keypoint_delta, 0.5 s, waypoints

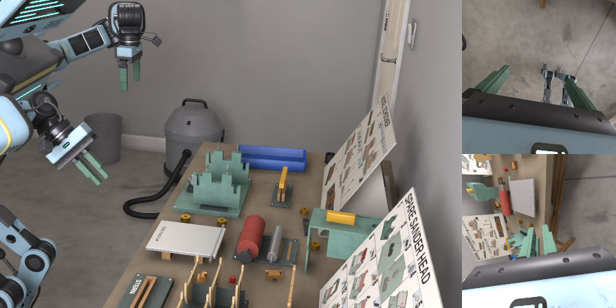R -279 608 1308, 68 72 -12, -73 68 -10, 14. L -294 540 1878, 0 100 0, -16 0 -99, 110. Base. Camera 752, 2 38 92, 100 -4 0

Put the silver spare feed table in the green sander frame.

R544641498550365489585386494 L500500500 B500500500
